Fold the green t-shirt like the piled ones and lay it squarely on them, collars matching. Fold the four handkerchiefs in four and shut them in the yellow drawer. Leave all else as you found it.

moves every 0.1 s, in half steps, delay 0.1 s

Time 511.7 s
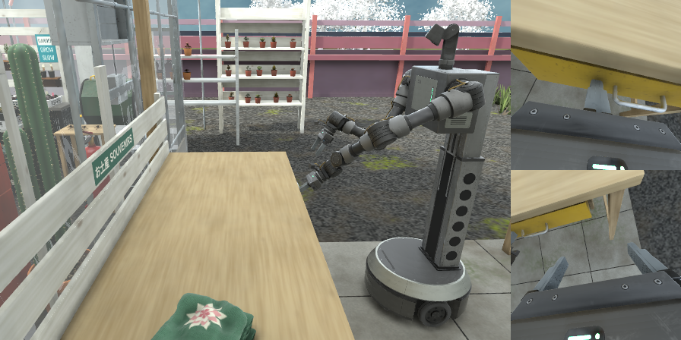C520 R585658749447585495497504600110e673643749 L550687671420560497497500600000e636601635

L483496497
L483496497
L483496497
L483496497
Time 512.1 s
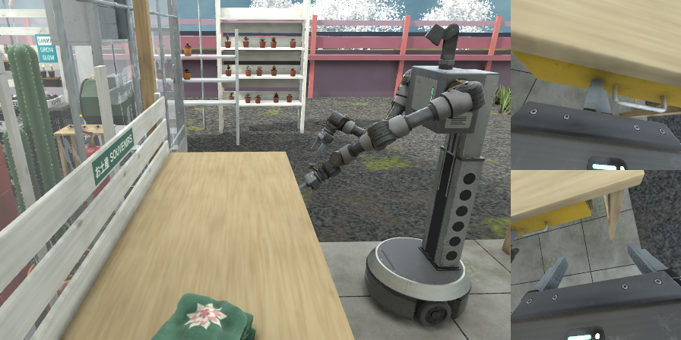C520 R585658749447585495497504600110e673643749 L549687671420560497497500600000e636601636

L483496497
L483496497
L483496497
L485496496
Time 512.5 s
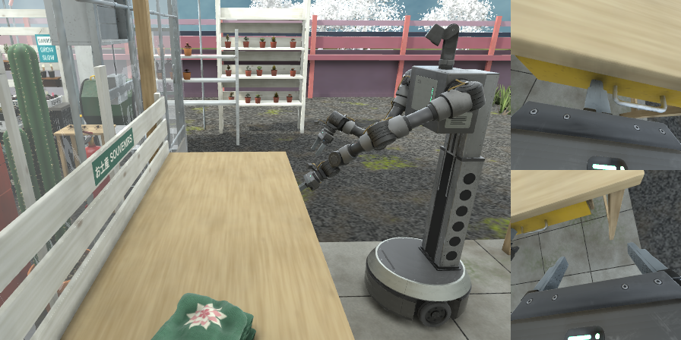C520 R585658749447585495497504600110e673643749 L547687671420560497497500600000e636602638

L485494496
L485494496
L483494497
L483496497
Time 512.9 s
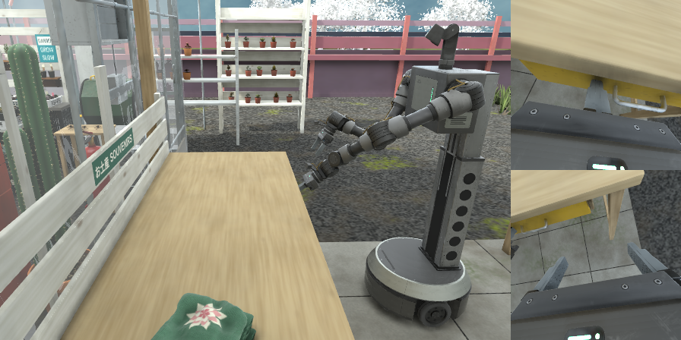C520 R585658749447585495497504600110e673643749 L547687671420560497497500600000e637602638

L480496496
L479496496
L497504499500500500500
hold
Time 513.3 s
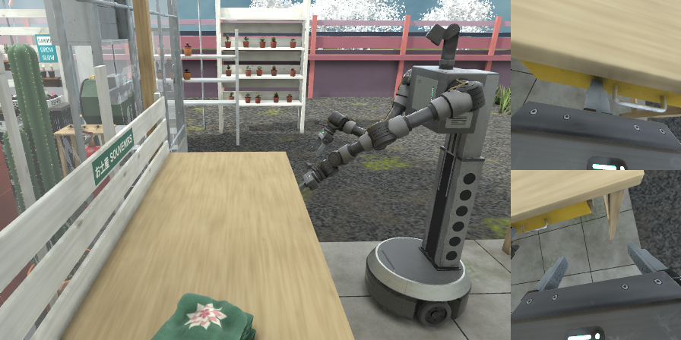C520 R585658749447585495497504600110e673643749 L547687671420560497497500600000e637602638

hold
hold
L496502500
hold
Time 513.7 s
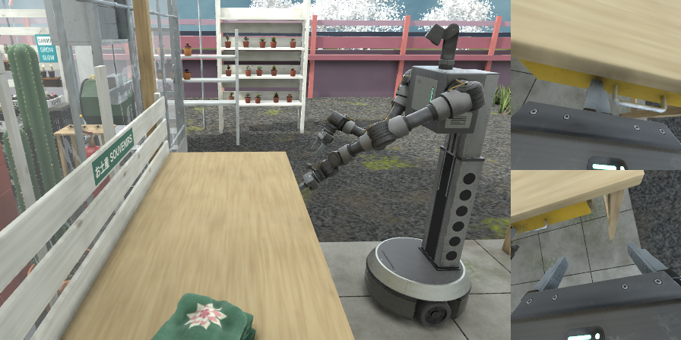C520 R585658749447585495497504600110e673643750 L547687671420560497497500600000e637602638

L504502500
L519500498
L539498494500500500510
L557494485502500499508
L565488480501500497515
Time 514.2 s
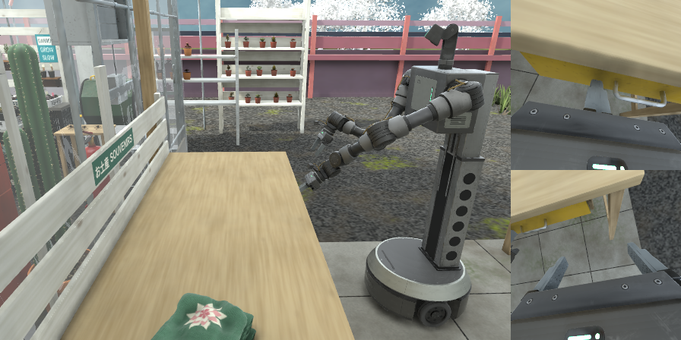C520 R584659749447585495497504600110e673643749 L552687671420560497497500600003e635600631

L565480473499500494500
L560472473500500491523
L558466472500500489500
L555460471500500489526
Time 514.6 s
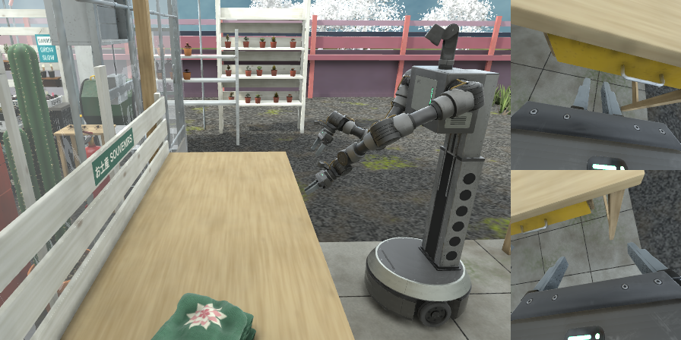C520 R584658749447585495497504600110e673643749 L565682665423563498497500600030e634593616

L550456469501500487500e501462438
L545452469501500487533
L542450470501500487500
L542448470501500487532
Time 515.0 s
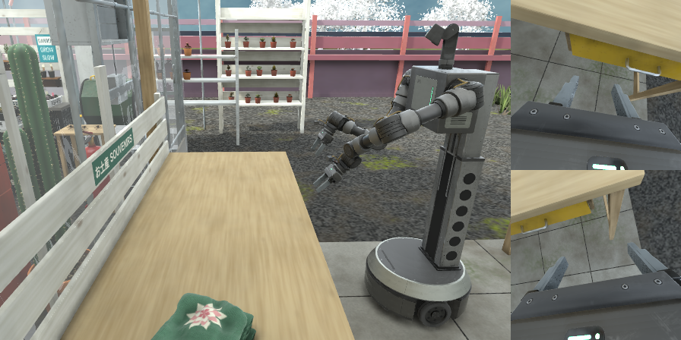C520 R584658749447585495497504600110e673643750 L575673659428570498497500600075e635586604

L539446469501500487500
L534444469500500485520
L533444470500500485500
L531440471500498485500e500454476
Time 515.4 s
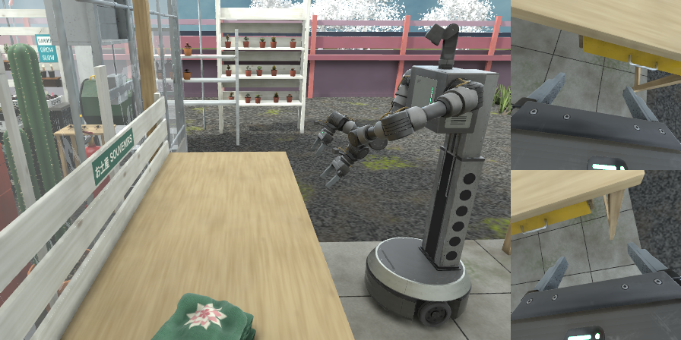C520 R584658749447585495497504600110e673643750 L583662653435576499497500600110e636579595

L532440473501498487500e500448480
L526446475499500487500
L518456481500500489500
L510472489499498492500
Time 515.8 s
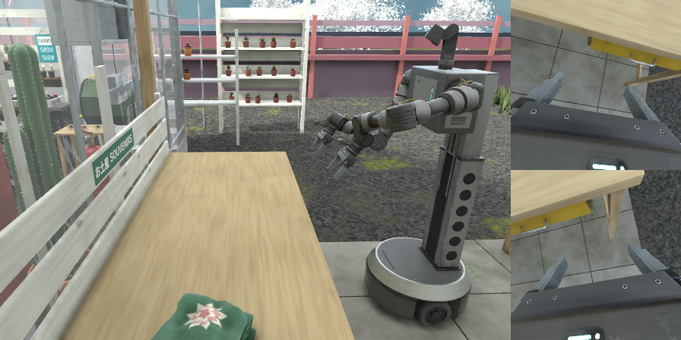C520 R584658749447585495497504600110e673643749 L589650648442581499497500600110e637570591

hold
L500498500499500498500
hold
hold
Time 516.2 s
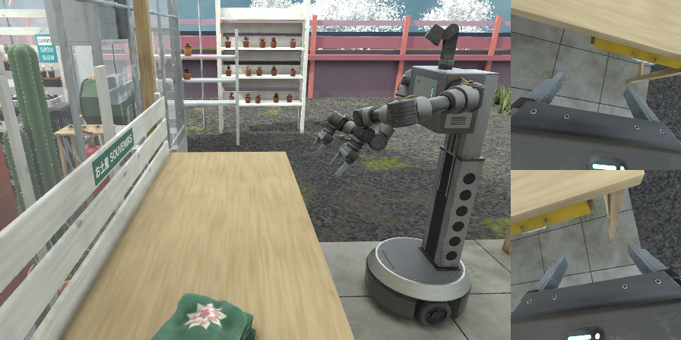C520 R584658749447585495497504600110e673643749 L590648647444583498497500600110e637568591

hold
hold
hold
hold
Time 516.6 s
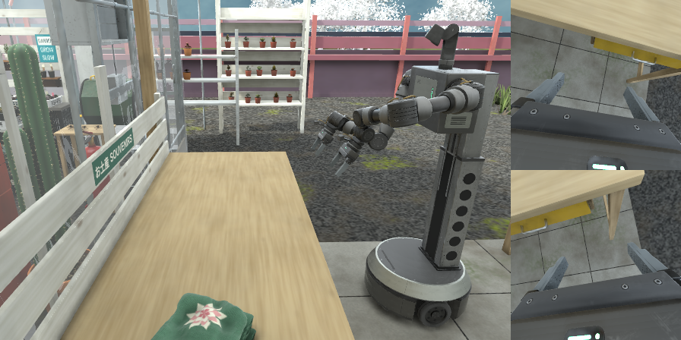C520 R584658749447585495497504600110e673643749 L590648647444583498497500600110e637568591

hold
hold
hold
hold
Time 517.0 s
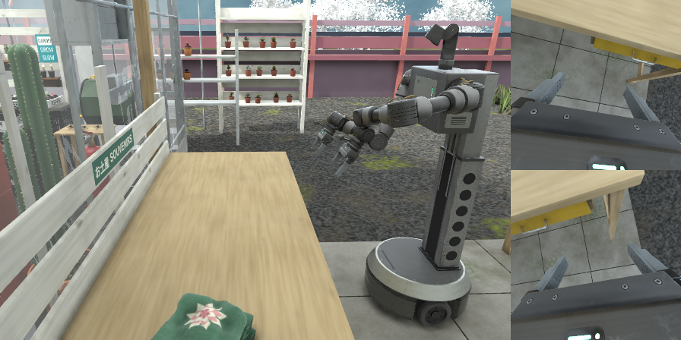C520 R584658749447585495497504600110e673643749 L590648647444583498497500600110e637568591

hold
hold
hold
hold
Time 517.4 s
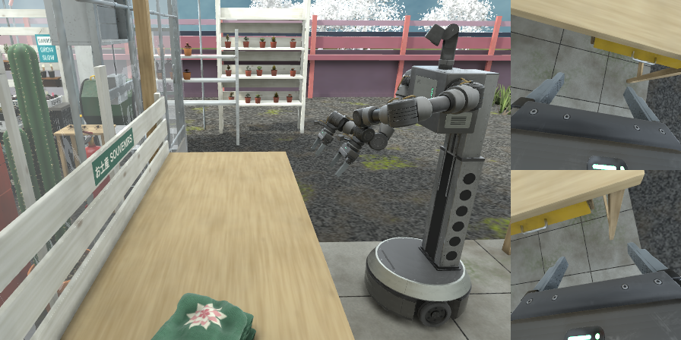C520 R584658749447585495497504600110e673643749 L590648647444583498497500600110e637568591

done
